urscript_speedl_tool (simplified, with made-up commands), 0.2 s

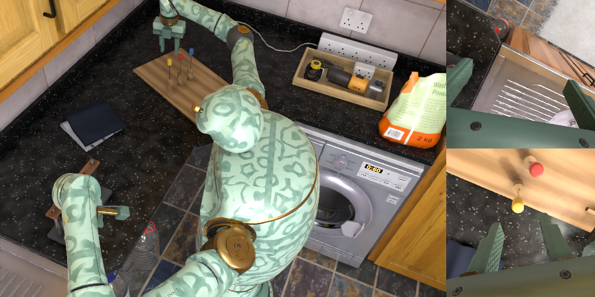R -112 1037 1411, 1 100 -1, 99 -1 -16, 43. L -227 960 526, 0 100 0, -13 0 -99, 110. Base. Camera 1256, 7 75 66, 100 -9 0

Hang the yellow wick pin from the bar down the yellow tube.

right: speedl(in_tool([0.046, 0.005, 0.091, 0.03, 0.00, -0.03]), a=5)
right: rq_move(155)
left: speedl(in_tool([0.000, 0.000, 0.000, 0.00, 0.00, 0.00]), a=5)
left: rq_move(0)
set_base([0.000, 0.000, 0.00])
